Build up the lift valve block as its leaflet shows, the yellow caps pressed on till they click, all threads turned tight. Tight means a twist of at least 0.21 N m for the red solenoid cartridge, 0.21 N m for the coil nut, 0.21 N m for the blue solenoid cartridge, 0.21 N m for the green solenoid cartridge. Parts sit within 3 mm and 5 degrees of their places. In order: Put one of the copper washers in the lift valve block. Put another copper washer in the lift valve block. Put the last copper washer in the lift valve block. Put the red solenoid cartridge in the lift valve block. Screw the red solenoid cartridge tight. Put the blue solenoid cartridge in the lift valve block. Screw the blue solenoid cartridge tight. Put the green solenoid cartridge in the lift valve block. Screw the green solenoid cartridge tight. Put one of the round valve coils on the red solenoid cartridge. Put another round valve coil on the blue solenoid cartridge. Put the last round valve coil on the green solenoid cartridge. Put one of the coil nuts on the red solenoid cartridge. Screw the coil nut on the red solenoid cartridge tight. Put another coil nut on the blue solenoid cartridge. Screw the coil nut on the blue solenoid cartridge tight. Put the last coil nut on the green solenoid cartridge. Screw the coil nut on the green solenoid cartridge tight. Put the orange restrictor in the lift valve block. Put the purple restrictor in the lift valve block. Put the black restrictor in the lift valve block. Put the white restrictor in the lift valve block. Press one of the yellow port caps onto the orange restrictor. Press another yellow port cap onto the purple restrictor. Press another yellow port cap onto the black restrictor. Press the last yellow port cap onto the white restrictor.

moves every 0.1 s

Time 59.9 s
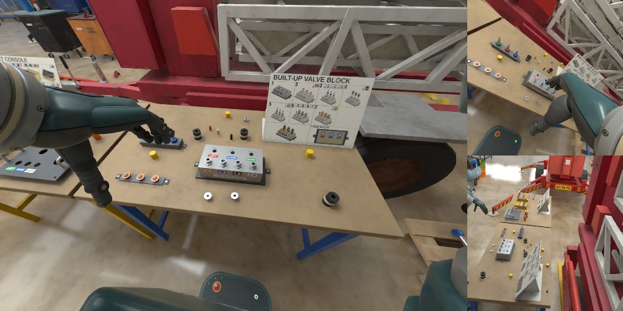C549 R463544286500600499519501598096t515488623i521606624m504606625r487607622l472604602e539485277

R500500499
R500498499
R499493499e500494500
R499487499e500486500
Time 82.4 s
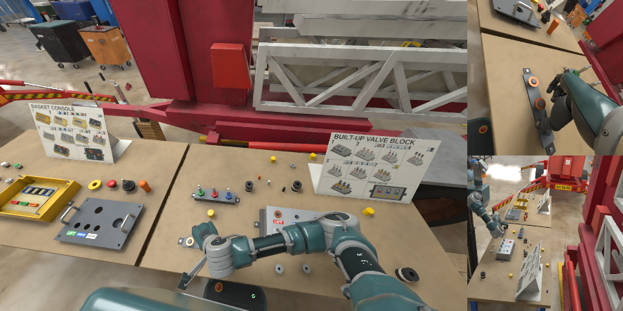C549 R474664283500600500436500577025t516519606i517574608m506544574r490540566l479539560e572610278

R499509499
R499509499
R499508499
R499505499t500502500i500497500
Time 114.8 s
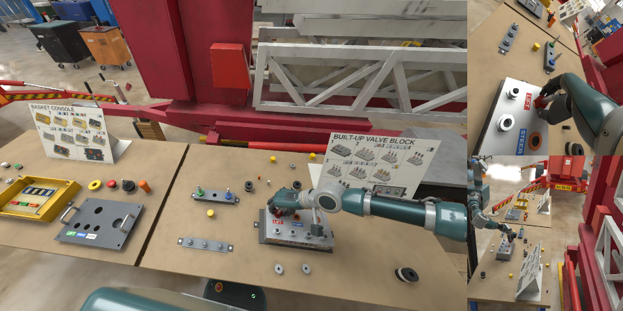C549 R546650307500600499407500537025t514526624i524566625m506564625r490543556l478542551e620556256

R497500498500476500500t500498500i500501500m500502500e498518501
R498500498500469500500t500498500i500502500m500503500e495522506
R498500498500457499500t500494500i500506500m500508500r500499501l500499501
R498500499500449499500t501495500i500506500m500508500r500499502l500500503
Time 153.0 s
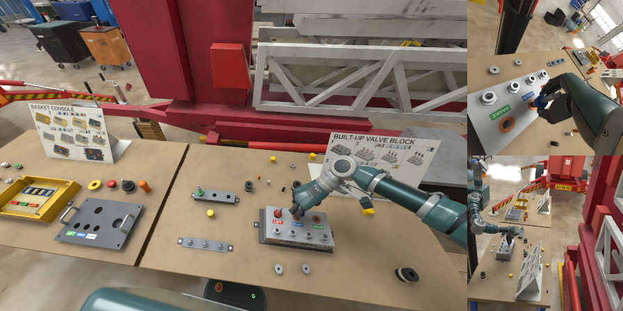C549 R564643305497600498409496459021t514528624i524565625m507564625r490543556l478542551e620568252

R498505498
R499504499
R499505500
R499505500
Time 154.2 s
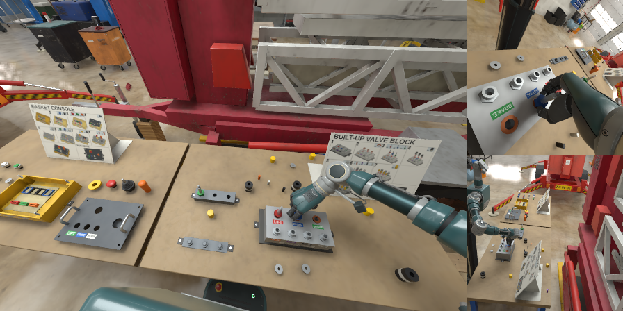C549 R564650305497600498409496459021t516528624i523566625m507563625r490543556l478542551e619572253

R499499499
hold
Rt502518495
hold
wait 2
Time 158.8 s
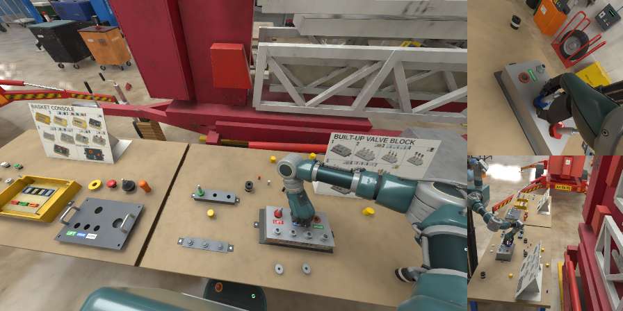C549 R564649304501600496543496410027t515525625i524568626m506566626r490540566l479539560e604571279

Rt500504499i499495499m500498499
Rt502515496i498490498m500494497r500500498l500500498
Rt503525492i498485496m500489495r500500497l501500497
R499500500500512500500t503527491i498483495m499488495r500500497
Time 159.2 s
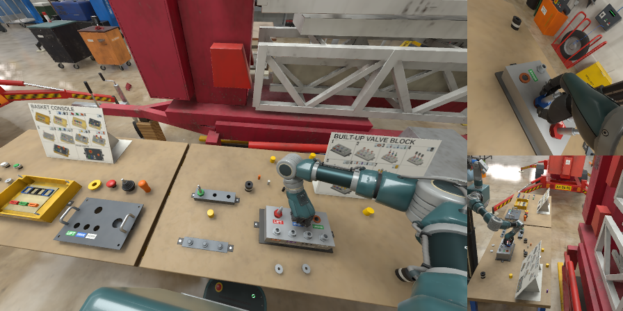C549 R564649304502600497541496409024t515528624i524567626m506565625r490540564l479539558e604570280

R499499499500533500500t503527491i498482495m499487495r500500497l501501497
R499499499500548500500t503523492i498484495m499488495r500500497
R499499499500553500500t503522493i497485496m500489496r500500497l500500498e517503476
R500499499500554500500t504523492r500500497l500500498
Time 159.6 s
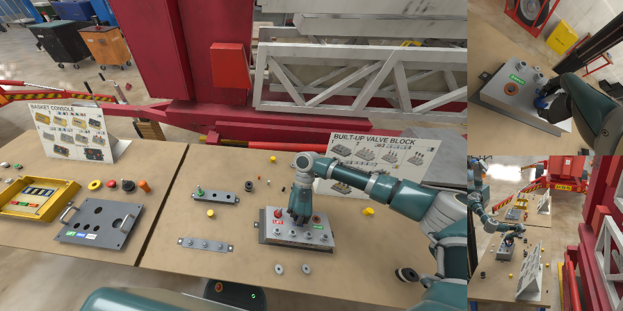C549 R564649304500600496473496404023t513527624i524566626m506565625r490540560l479539555e608572272

R500500499500554500500i497486496l500500498
R500500499500554500500t505521493i498488496m500491496r500501497l500501498e522496463
R500499499501554501500t505519495m500492497l500501498
R500499499501554501500t505518495i499489497
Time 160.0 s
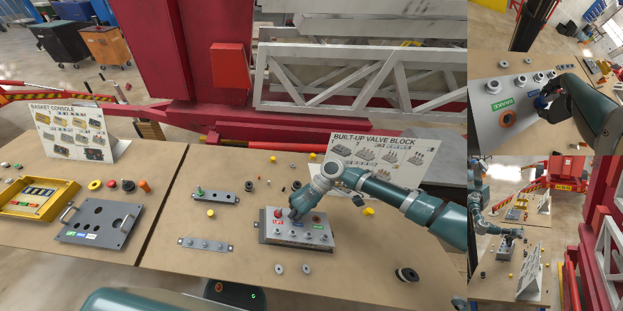C549 R564649304497600497412496453024t514527624i524566626m507565625r490541557l479540552e618571257

R500499498500553500500m499492497r499501499l500501499
R500500498500553500500
R500500498501554500500t505518495r500501499l500501499e512485458
R499499497501548500500
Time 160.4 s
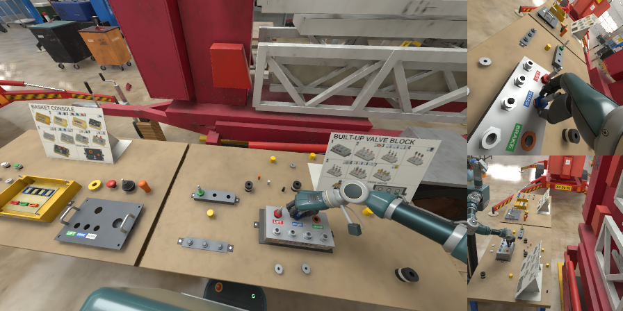C549 R564650305497600499405497530022t513528624i525566626m506564624r490542556l478542551e624567239

R498499497501537500500
R497499497500529500500t506516495m500495498r500501500
R497499496500527500500
R497499497501514500500t503508498i499495498m500498499
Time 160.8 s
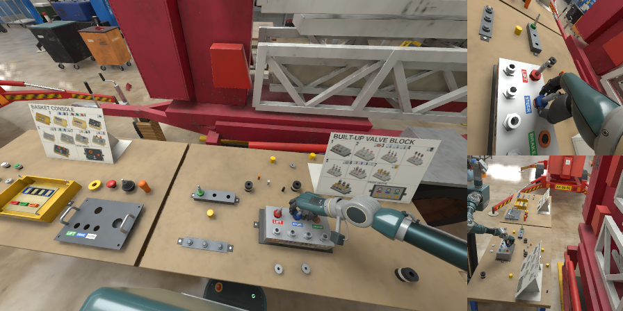C549 R564650304497600500426497568021t513528624i525566626m506563624r490543556l478542551e625564231

R496499497501493500500t499500500i500499500m500500501r500499500
R497500498500478500500t500499500i500501500m500501500
R497500498500472500500t500498500i500501500m500501500
R497500498500466500500t501498500i500502500m500502500e496513516
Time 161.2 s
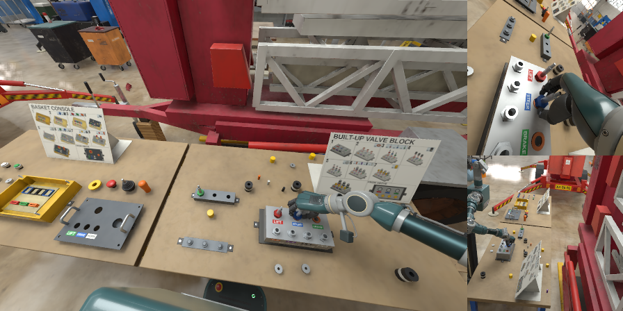C549 R564650304497600500409497542026t513526624i525568626m505565625r490542556l478542551e625565234

R497500498500456499500t500497500i500503500m500503500
R497500499500448500500t501495500i499506500m501507500r500500503l500499503
R498499501501446500500i499504499m501507499r500499504
R498499501501446500500t501497500m501504500r500499507l501498506
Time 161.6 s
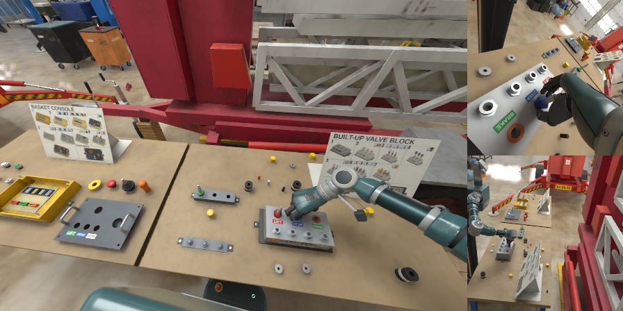C549 R564650304496600498405496468037t514521624i524573625m506573624r490541560l478541553e621572247

R498499500500446499500t501499500l500499504e481507546
R499499499500446498500r500499504l500500503
R499499499500446498500r500500502l500500502e479498542
R499500499500446499500i500499500r500500502
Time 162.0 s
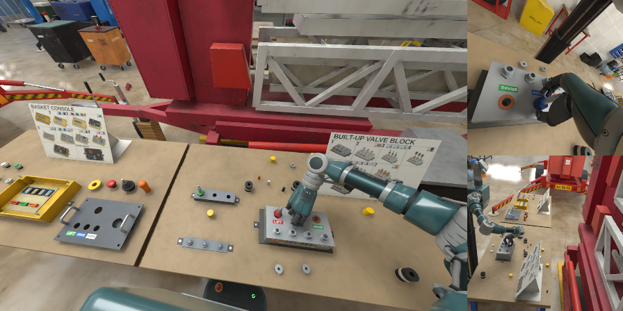C549 R563649304498600496457495410038t515521624i524573625m506573625r490540565l478540558e613574265

R499500499501446499500e480496533
R499500498501445498500t500504500i500495500m500496500l501499502
R499499499501445498500e483494524
R499500500500470498500t500504500i500496500m500496500e490487517
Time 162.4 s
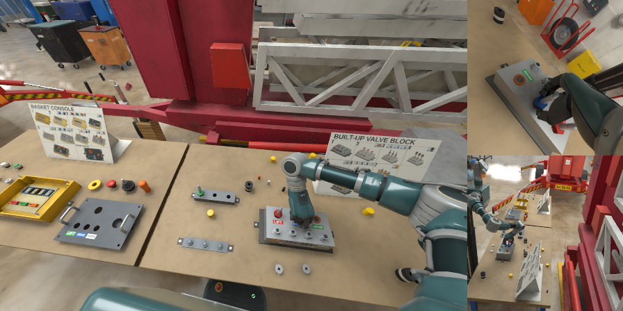C549 R563649303501600496532496405030t515524624i524569625m506569625r490540566l479539560e605572277

R500500500500513499500t500503500i500496500m500496500
R501500501501543499500t500498500i500496500m500496500e512498486
R501500500500553500500t500499500i499500500m500501500
R500500500500555500500t501510498i499497499m500497499r500500499l500501499
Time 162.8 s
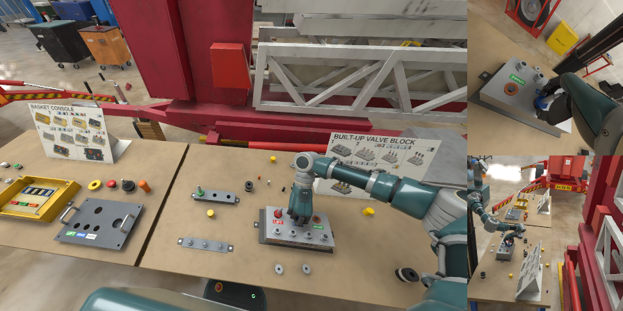C549 R564649304499600495474495404028t514523624i524566625m506567625r490540566l479539560e608570273

R500500500500555500500t502523494i498491497m499492497r500500497l500500497
R500500500500555500500t504529490i498487496m499488495
R500499499500555500500t505527491i498486496r500500497l501500497
R500499498500555500500i498485495m500491496r499500497l501501497
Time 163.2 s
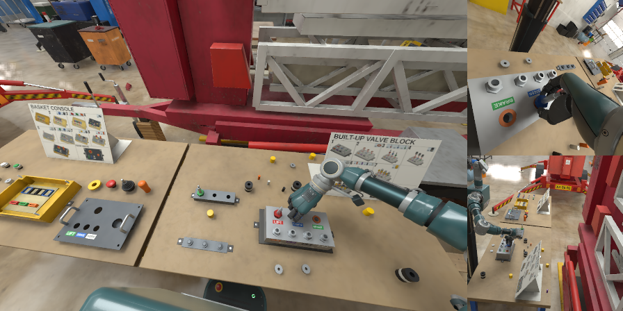C549 R564650304497600496412496452022t513528624i523566625m506563624r491540562l479539556e617571257

R499499498501555500500e518490455
R499499498501555500500r500500497l500500498
R499499497500555500500t505526491m500491497l500500498
R499499497500549501500r500501497l500500498
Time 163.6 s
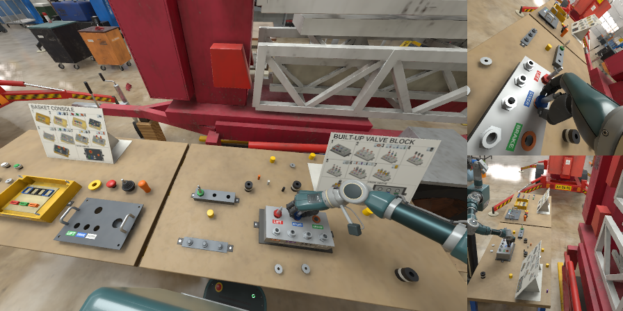C549 R564650304497600499404498529022t513528624i523566625m506563624r490540559l479540553e624567239

R498499497501538501500
R498499497501530500500l500501498
R497499498500528500500r500501498
R497499498t503513497i499492498m500495498r500500499l500501500
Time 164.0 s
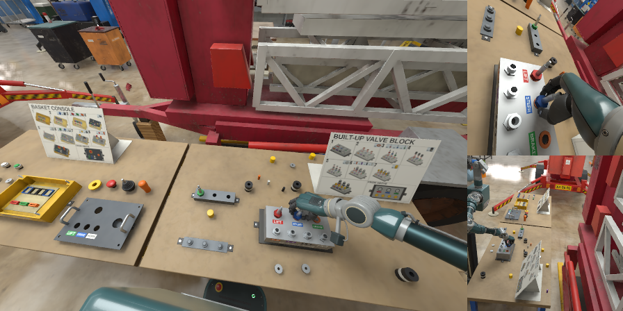C549 R564650304497600501426498567022t513528624i523566625m506563624r490541557l478541551e626564231

R497499498500494501500t499500500i500499500m500500501r500500501l500499501
R497499498500479500500t500499500i500501500m500501500l500499501
R497499499501474500500t500499500i500501500m500501500
R498499499501468500500t500498500i500502500m500502499
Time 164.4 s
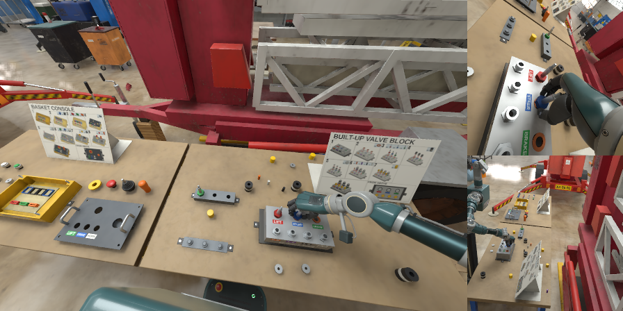C549 R564650304497600500409497542026t512526624i523567625m506565625r490541558l478540552e625565234

R498500499500458500500t500498500i500503500m500502500
R498500500500449500500t501495500i500505500m500506500r500500502l501500502
R498499500500446500500t502496500m501507500r500498503
R498499500501446500500r500499506l501499505
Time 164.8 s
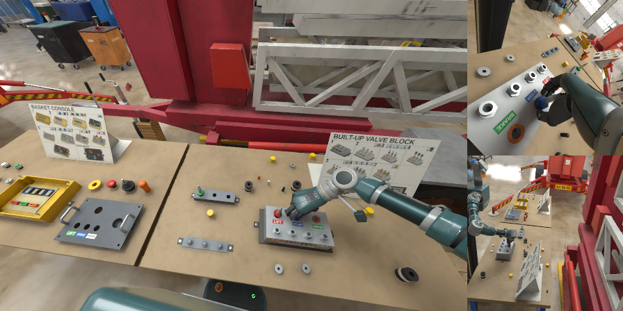C549 R564650304496600498405496470036t514521624i523572625m506573625r490540560l479540554e621571248

R498499499500446499500m500502500
R499499499500446498500
R499500500501446498500r500500502l500500502e479502541
R499500499500446499500r500500502e479495539
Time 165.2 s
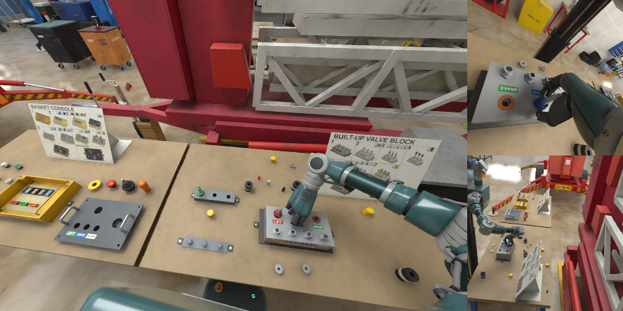C549 R563649304498600496455496411037t514521624i523573625m506574625r490540565l479539558e613574265

R499500499500446499500
R499500499501446498500t501504500i500496500m500496500e481496528
R499500498501446498500t501508500m500491500l500500501
R499499499501456499500t501504500i500496500
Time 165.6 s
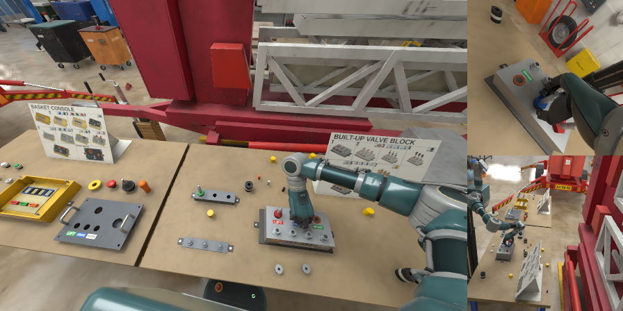C549 R564650303501600496532496405028t515525624i523569625m506567625r490540566l479539560e605572277

R499500500500477499500t500499500i500496500m500496500
R500500500500493499500t500497500i500496500m500498500
Rt500502500i500499500m500500501
Rt501511498i500497499m500496499r500500498l500501498
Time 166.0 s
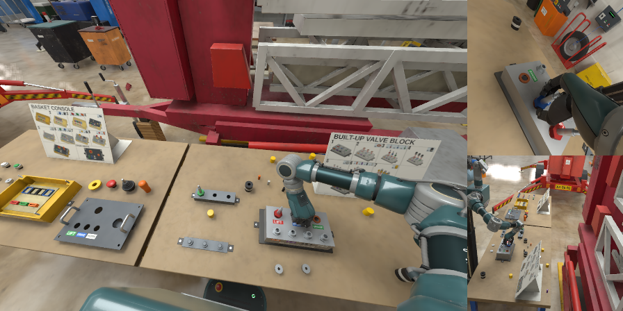C549 R564650303502600496543496410026t515525624i523566625m506565625r490540566l479539560e604572279

Rt502520495i499493498m500492497r500500497l501500497
R499500499501510500500i499492497l501500497e502499498
R499500499501531500500t501518495i499490497m500490496r500500497l501501497
R500499500500548500500t502519495i499489497r500500497l501500497
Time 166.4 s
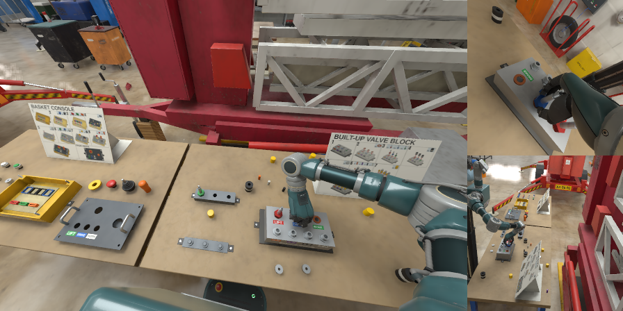C549 R564650303501600496515496401021t514528624i524565625m506562624r490540562l479540556e605572277

R501499500500554500500t503522493i498488497m500491497r500500497l500500498e516503478
R501499499500554500500t505524492i498487496m499490496r500500497l500500498
R501500499500554500500t506525491m499489495l500500498
R500500499500555501500t507524492i498488496m500490496r500501497l500501498e521498464
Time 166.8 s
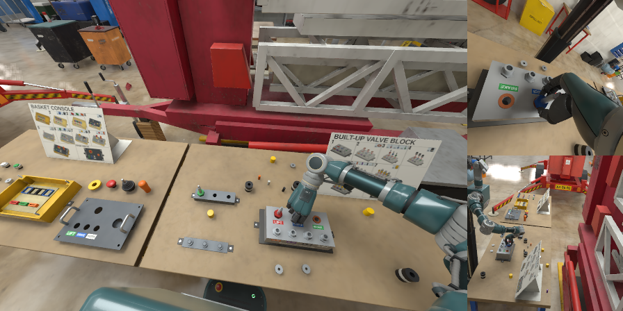C549 R564650304499600496439496420020t512529624i524565625m505562624r491540559l479539553e613573266

R500499498500555501500t507522493m500491497
R500499498500554500500t507521493i498489497m500492497l500501499
R500500497500554500500t506519494i498491497m500493497r499501499l500501499
R500500497500555501500t506516496i498492498m500495498e516488454
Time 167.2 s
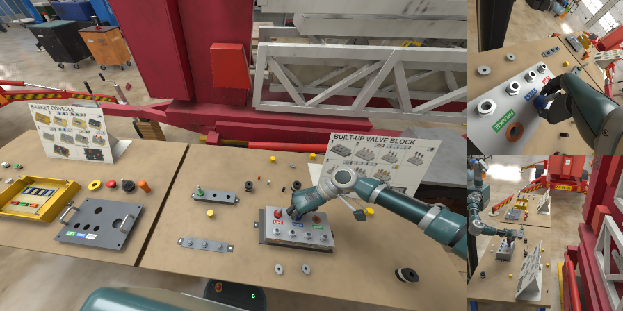C549 R564650304497600498401497489020t513528624i524565625m506562624r490541557l479541551e621571248

R500500497500555501500t506514496m500496498r499501499l500501499
R499500496500549500500t506513496i499492498r500502499
R498500496500538500500t505512497i499492498
R497500497500530501500t505514496i498490497m500494498
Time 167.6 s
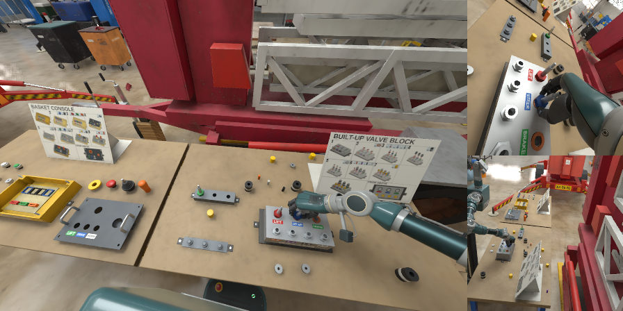C549 R564650305497600500414497551021t514528624i524566625m506562624r490543556l478542551e625565234

R497499496500528501500t505518495i498489497m500493498
R497499496500517500500t503510498i499494499m500496499
R496500497500496500500t500501500i500499500m500500499
R497500498500480500500t500499500i500501500m500501500
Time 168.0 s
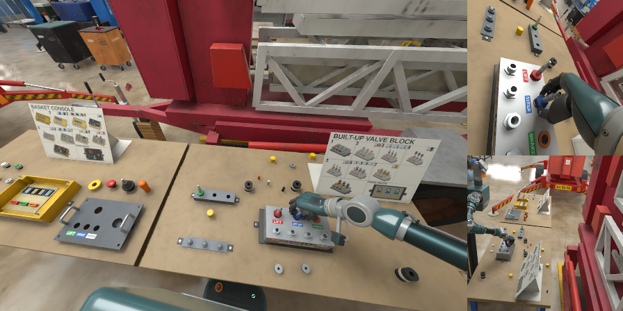C549 R564650305497600501421497561023t514528624i524567626m505563625r490543556l478542551e625564231

R497500498500473500500t500498500i500502500m500502500
R497500498500467500500t501498500i500502500m500502500
R497500498500457500500t501498500i500502500m500503500
R497499499500449500500t501495500i500504500m501507500r500499502l500499501
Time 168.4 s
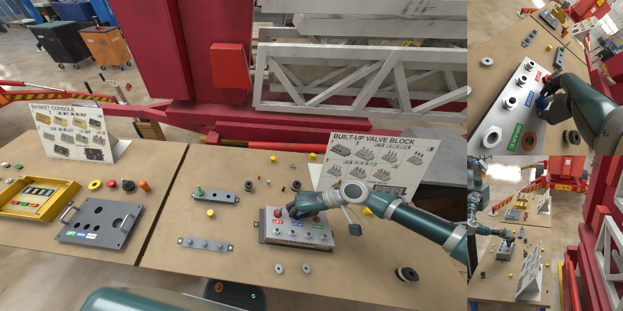C549 R564650304496600499401497509029t514525624i524569626m505567625r490543556l478542551e624568239

R498499500500446500500m501508500r500500504l501498506e487511544
R498499500501446499500r500499504l500499504
R498499500501446499500m500502500r500498506l500499503
R499500500500446499500m500499500r500498505l500500502e479505544
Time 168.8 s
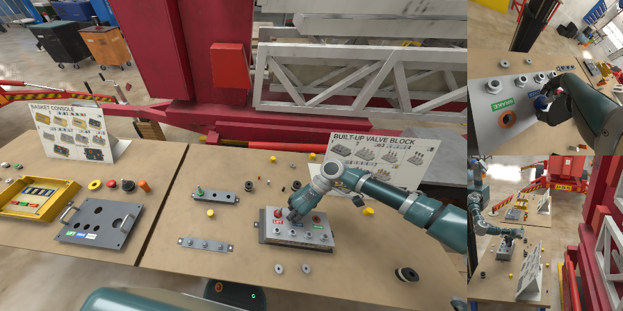C549 R563650304497600497424496435037t515521624i524572626m506574625r490541562l478540555e617573257

R499500500500446499500r500499504
R499499500500446498500l500500502
R499500499501446498500r500500502e480498532
R499500498501446499500t500504500i500494499m500496500l501499503
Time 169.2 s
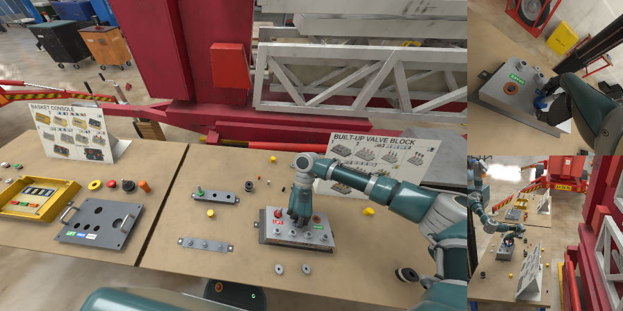C549 R563650303499600496494496400036t515521624i524572626m506572625r490540566l478540558e609573272

R499500499501446499500
R499500500501466498500t500504500i500495500m500496500
R500500500500508498500t500503500i500496500m500496500
R501500500500540499500t500503500m500496500e510501487
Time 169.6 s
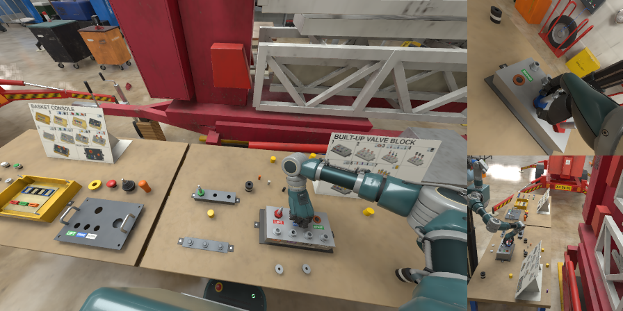C549 R564650303501600496514495401026t514525624i524566625m506567625r490540566l479539560e606573277

R501500500500553500500t500499500i500499500m500499500
R500500500501555500500t502509498i499496499m500498499r500500499l500500499
R500500500501555500500t504520494i498491497m500493497r500500497l500500497e521500467
R500499500500554500500t505529490i498487495m500489495l501500497
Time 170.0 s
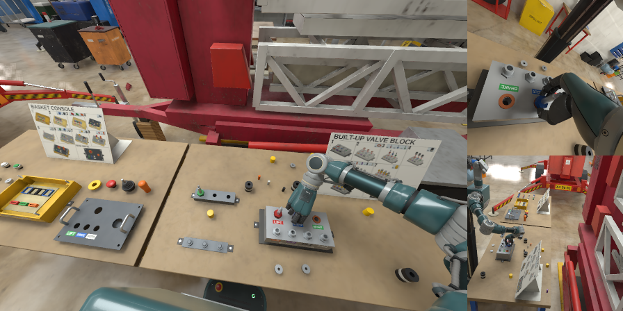C549 R564650304499600496439496420023t513527624i524565625m506563624r490540564l479539558e613573265

R500499499500555500500t505527491i498487496m500491496r500500497
R500499499500555500500t505527491i498486496m499491497r500500497l501501497e521493455
R500499498500555500500r500500497
R499499498501555500500r500500497l500500498
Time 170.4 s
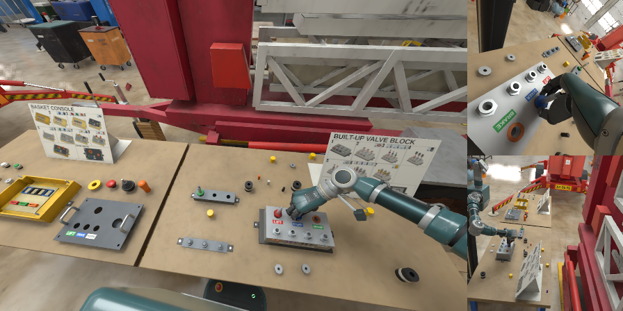C549 R564650304497600497401497489021t513528624i524565625m505563624r490540561l479540555e621571248

R499499498501555500500t506525491r500500497l500500498
R499499498501549500500t506523493i498487496m500493497l500500498e509484465
R498499498501539501500t505521493r500501497l500501498
R498499498501531501500t505519494i498488496m501494497
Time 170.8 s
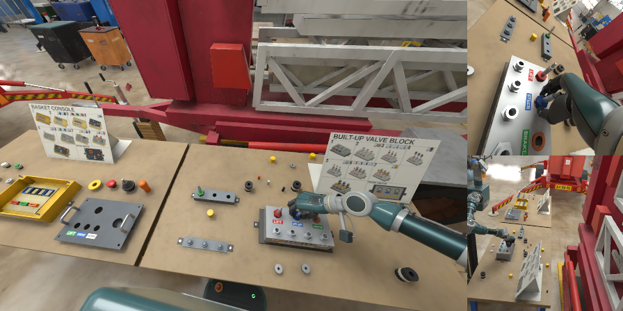C549 R564650304497600500414497552021t514528624i524565625m505563624r491541558l479540552e625565234

R497499497500528500500t504518495m501495498l500501499
R497499498500517500500t502510498i499493499m500497499
R497499498501496500500t500501500i500499500m499499500r500500501l500500501
R497499498501480500500t500499500i500501500m499500500l500499501
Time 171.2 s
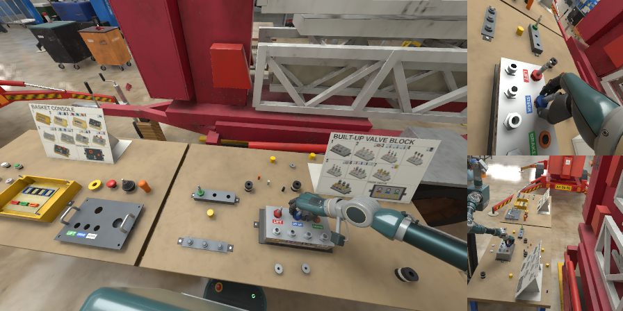C549 R564650304497600501420497560024t514527624i524567626m505564624r491541557l478541552e625564231

R497500499500474500500t500499500i500501500m500501500
R497500499500468500500t500498500i500502500m500502500
R498499499500457500500t500498500i500503500m500502500
R498499500500449500500t501495500i500505500m500507500r500500502l500500502
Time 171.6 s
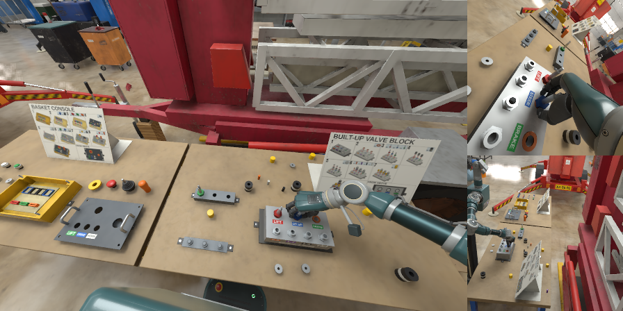C549 R564650304497600499401497510029t514524624i523569626m505567625r491541558l478540553e624568239

R498499500500446500500m501507500r500500504l500500503
R498499500500445500500r500499503e484510545
R498499500501446499500m501501500
R498500500501446499500r499500502l500500502
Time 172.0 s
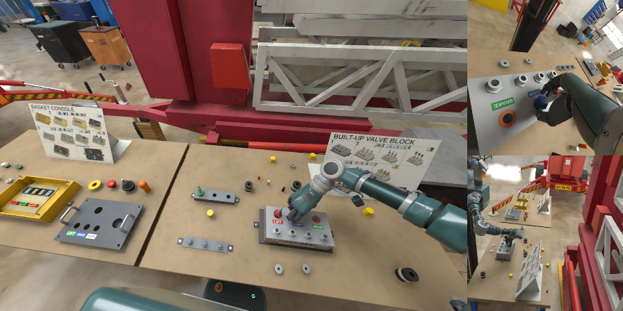C549 R563650304497600497424496435037t515521624i523573626m506573625r491540562l478540556e617573257

R499500498500446499500r500500502e478503541
R499499499500446498500r500500502
R499500499501446498500r500500502l500500502
R499500499501446498500t500504500i500493499m500496500r500500503l501499503e482497527
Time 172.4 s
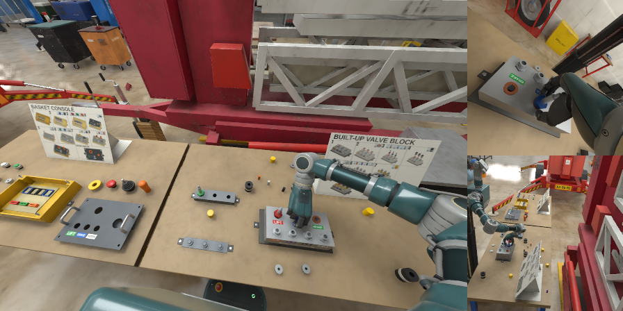C549 R563650303499600496494496400037t515521624i524572626m506573625r490540564l478540558e609574271

R499500499501446498500l501499502
R499500499500456499500t500504501i500494500m500496501e488490519
R499500499500476499500t500504500i500496500m500496500
R500499500t500504500i500501500m500496500
